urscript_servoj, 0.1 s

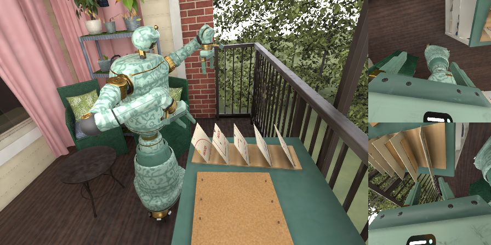R joints 78 68 -63 127 -116 77 103, 468 -207 179, 36 46 -81, -83 -24 -50, 45. L joints 136 51 -97 115 164 -125 109, 394 223 321, 0 0 -100, 0 -100 0, 110. Torso joints 296. Base. Camera 893 -928 654, -46 74 -49, 87 48 -10
servoj([1.3566, 1.1891, -1.0948, 2.2088, -2.0329, 1.3405, 1.8057]) # right
rq_move(150) # right
servoj([2.3684, 0.8952, -1.6860, 2.0064, 2.8632, -2.1793, 1.9013]) # left
rq_move(0) # left
set_torso([0.296])
set_base([0.000, 0.000, 0.0000])

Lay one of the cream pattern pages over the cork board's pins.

servoj([1.3451, 1.1799, -1.1010, 2.2079, -2.0485, 1.3305, 1.8160]) # right
set_base([0.000, 0.000, 0.0004])
